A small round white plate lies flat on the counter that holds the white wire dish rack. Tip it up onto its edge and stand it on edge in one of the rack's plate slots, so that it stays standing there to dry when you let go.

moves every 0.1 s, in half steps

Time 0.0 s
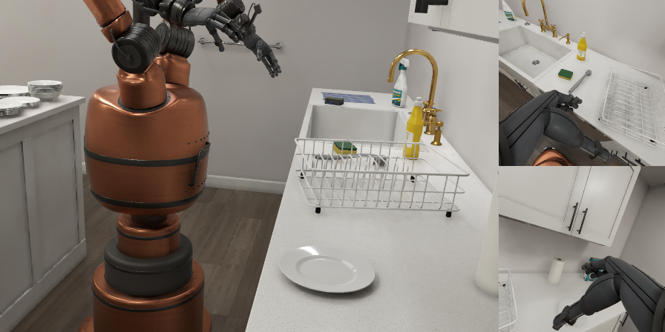C518 R490523555568573505549460422080t513490603i518589604m503590605r489590602e381469598 L517546657526565429436456437081t513510603i518411604m503411605r489410602e453457721

Rt500501500i500499500m500499500r500499500
R502504496
R508512490498498504500i500498501
R517528478498496508500t500501501m500498500r500498500
R527544463495494512500t500502501i500498501m500499500r500499500
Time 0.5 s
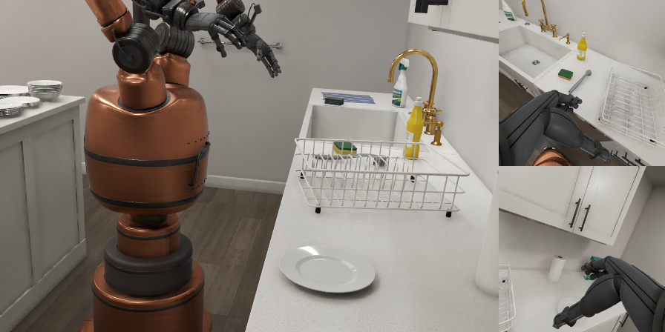C518 R493528552565576506552461424080t513491604i518587605m503588605r490588602e384468594 L517546657526565429436456437081t513510603i518411604m503411605r489410602e453457721

R536558451494492513500t500507502i500497501r500496500
R541566444493492516500t500515503i500493502m500498501
R539566447494492517500t500504500i500497500m500495500r500495500
R534560455493494516500t500500499e578498455
R529552462494494513500i500501499m500496500e569502464
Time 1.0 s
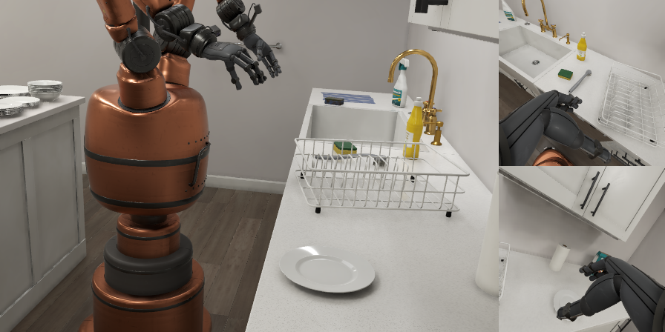C518 R502544539554584505563464431070t513499605i518580607m503583605r490582602e403469577 L517546657526565429436456437081t513510603i518411604m503411605r489410602e453457721

R527548463494494510500t500500499i500502499m500495500r500497500e556512460
R527550463497496511500e541526451
R527552463495496512500i500506498m500500499e531536447
R529556462495494512500t500502500i500507498m500499500e533542446
R535568456495492515500t500502500i500499498r500498500e544548444
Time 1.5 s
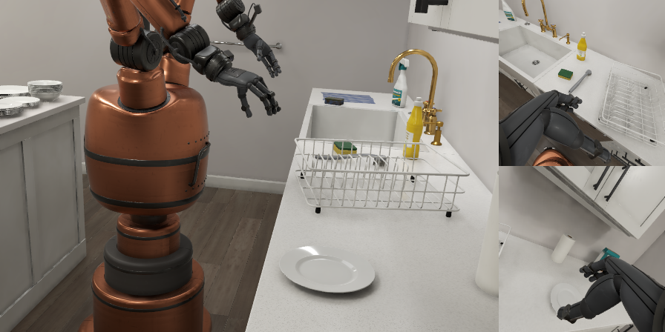C518 R510558528544590504570468436068t513500604i517581607m503580605r490580602e414477564 L517546657526565429436456437081t513510603i518411604m503411605r489410602e453457721

R539578452493490516500t500512501i500501500m500496500
R542584450491490517500t500501500i500501499m500498500
R540584449492492518500i500499499
R541584451494492517500i500498499
R538578454493492516500t500505500i500501500m500498500
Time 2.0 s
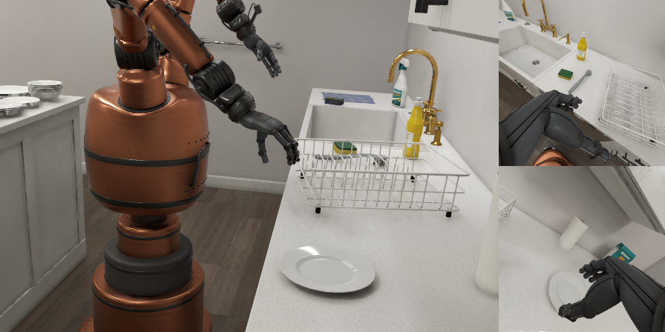C518 R520581515529596501579476444063t513502604i517579606m503577605r490578602e431493551 L517546657526565429436456437081t513510603i518411604m503411605r489410602e453457721

R529562462493494511500t500499500i500507499m500499500
R522548471495496507500i500497499m500501500
R520542474497496506500i500496499m500501500
R519538477496496505500
R519534477494496506500i500499499
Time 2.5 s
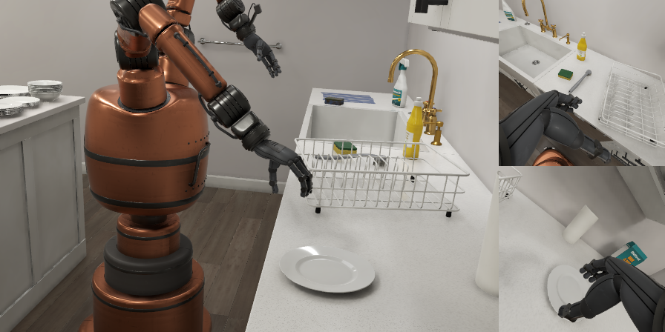C518 R526594507523597498583480449064t512502604i517579605m503577605r490578602e440507545 L517546657526565429436456437081t513510603i518411604m503411605r489410602e453457721

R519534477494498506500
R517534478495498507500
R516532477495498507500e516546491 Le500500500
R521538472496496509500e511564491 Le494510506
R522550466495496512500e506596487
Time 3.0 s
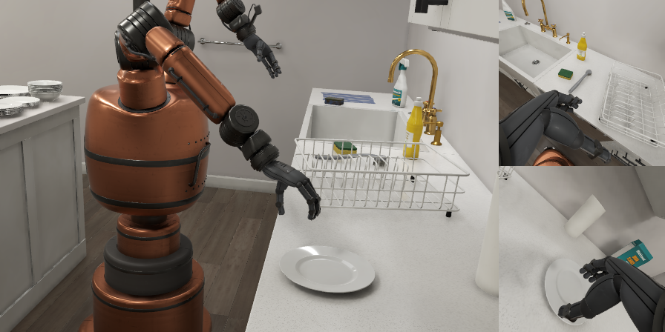C518 R530604501516598494585483450063t512502604i517578605m503577605r490578602e444518543 L517546657526565429436456437081t513510603i518411604m503411605r489410602e453457721

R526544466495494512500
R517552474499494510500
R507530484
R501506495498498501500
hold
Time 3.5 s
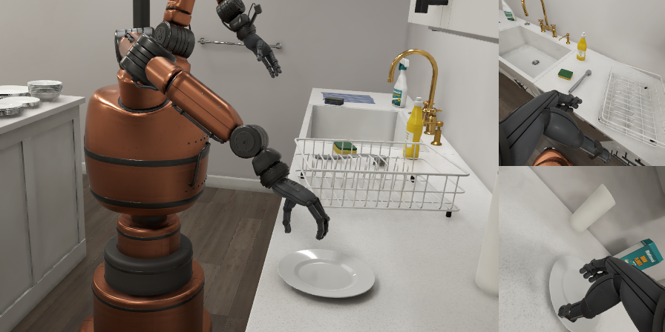C518 R533612497511599495588488454063t512502604i517578605m503577605r490578602e445534542 L517546657526565429436456437081t513510603i518411604m503411605r489410602e453457721

hold
hold
hold
R496508498501506502500
R490518492503512505500e505512504
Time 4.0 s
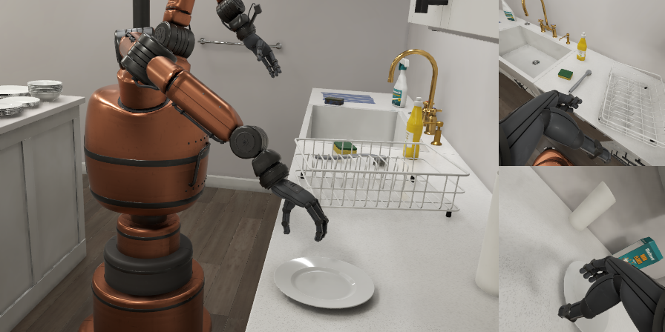C518 R533613496510599495587489451063t512502604i517578605m503577605r490578602e446534542 L517546657526565429436456437081t513510603i518411604m503411605r489410602e453457721

R485530486505516509500e508524502
R478542483506520510500e506532503
R484540488504516507500e504536502
R489534493502510503500e501536502
R495528496e502532503
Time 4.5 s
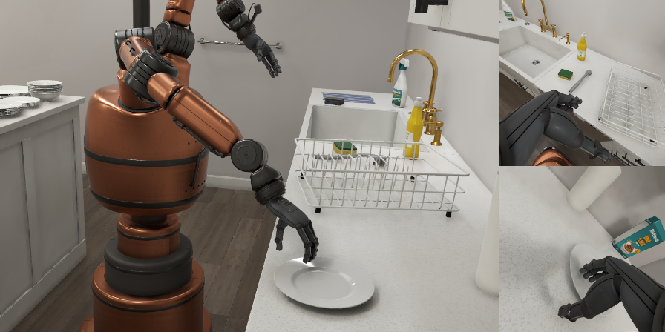C518 R529622493503600498580496441063t512502604i517578605m503577605r490578602e447542542 L517546657526565429436456437081t513510603i518411604m503411605r489410602e453457721

R498526501e504528502
R500520500e502522503
R498516501501500502500
R498514501
hold
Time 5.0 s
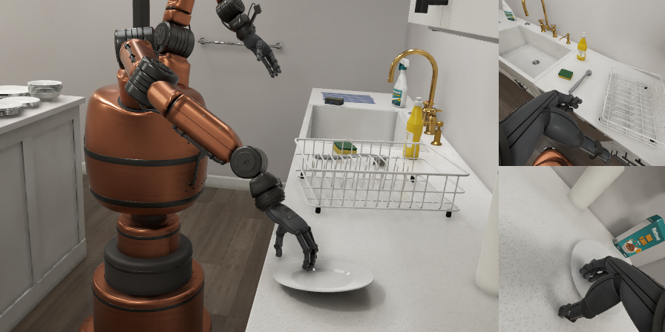C518 R529625493504600497580495440062t512502604i517578605m504576604r490578602e447547543 L517546657526565429436456437081t513510603i518411604m503411605r489410602e453457721

Rm499502501
hold
R498508501m499503502
hold
Rm499503502
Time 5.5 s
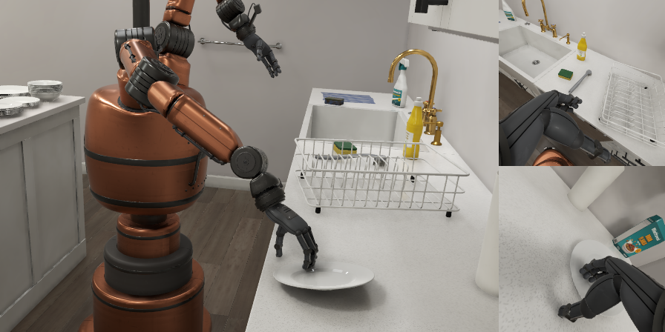C518 R529625493504600497580495440062t512502604i517578605m503576605r490578602e447547543 L517546657526565429436456437081t513510603i518411604m503411605r489410602e453457721

R498504501
R498496501m500504501
R497488499m500504501
R498482497503502501500
R500482488503504501500m500500499
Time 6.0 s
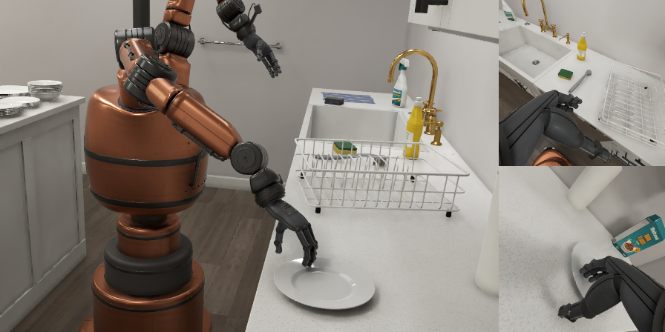C518 R529623492503600498580496440065t512502604i517578605m503580606r490578602e447545543 L517546657526565429436456437081t513510603i518411604m503411605r489410602e453457721

R500482477500506500500m500498499
R499490466500508500500m500498499
R498500464500508500500m500498500
R499510475500506500500
R499516487
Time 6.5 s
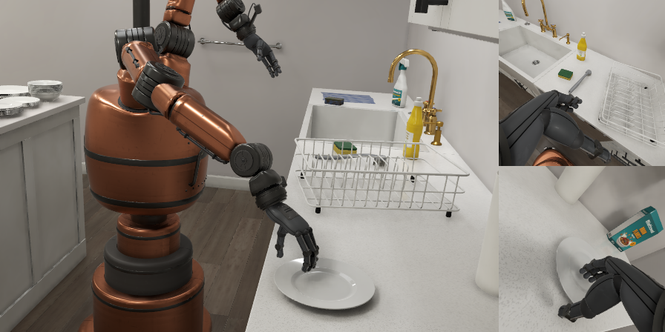C518 R529622485503600498576497435063t512502604i517578605m503577605r490578602e450549545 L517546657526565429436456437081t513510603i518411604m503411605r489410602e453457721

R500518496498502501500
R499520498
R499516498
R500510500
hold
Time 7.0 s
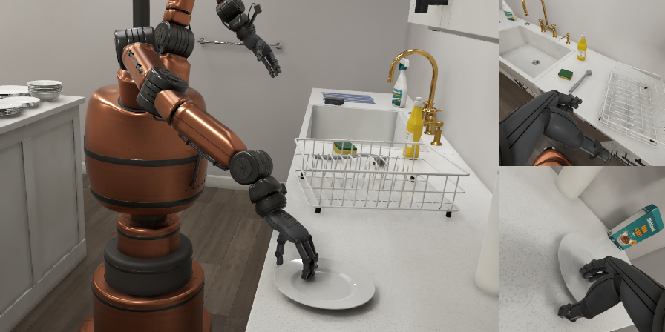C518 R529626485503600497575496435063t512502604i517578605m503577605r490578602e453553546 L517546657526565429436456437081t513510603i518411604m503411605r489410602e453457721

Rm500501500
hold
hold
R494504506m500502501
R490502511
R484500516
